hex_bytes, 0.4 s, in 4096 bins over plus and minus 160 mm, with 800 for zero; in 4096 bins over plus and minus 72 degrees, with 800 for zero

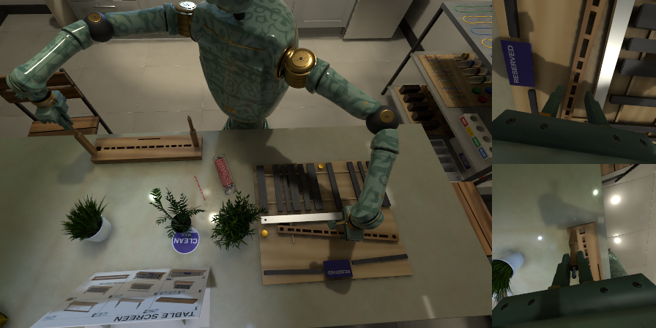R -651 762 576, 0 100 -2, -5 2 100, 14. L 383 928 228, 2 100 1, 6 -1 100, 41. Base. Camera 1013, 2 88 48, 100 -2 0

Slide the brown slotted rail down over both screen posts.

7F585781A7F38087FFFFF80480A894800800800A07800800800
